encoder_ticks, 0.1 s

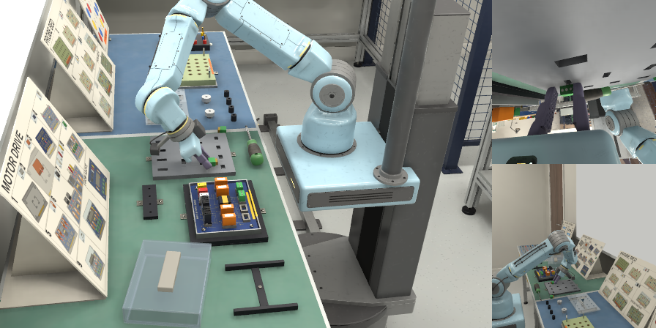R joints 20 53 57 108 -49 86 -155, 420 151 26, -57 0 -82, 0 -100 0, 26. Torso joints 420. Base. Camera 562 1447 852, -16 -83 -54, -99 16 4
2273,2649,2697,3273,1494,3032,282,26,420,0,0,2048

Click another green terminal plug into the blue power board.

2272,2649,2697,3272,1494,3033,282,0,420,0,0,2048
